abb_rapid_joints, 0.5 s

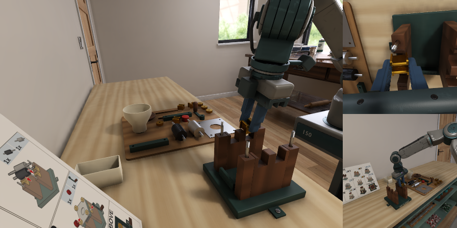R joints -142 -37 -112 104 -48 72 47, 537 43 141, 4 -20 -98, 2 98 -19, 26. Torso joints 491. Base. Camera 824 374 342, -25 -89 -39, -95 30 -6
MoveAbsJ [-141.8,-36.7,-112.2,104.1,-47.7,71.9,47.3], vmax, fine, tool0;
g_MoveTo 26.4;
Set_torso [490.7];
Set_base [0.0,0.0,0.0];

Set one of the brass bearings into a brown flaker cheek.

MoveAbsJ [-132.1,-36.1,-107.1,110.9,-47.3,58.8,46.7], vmax, fine, tool0;
g_MoveTo 15.8;
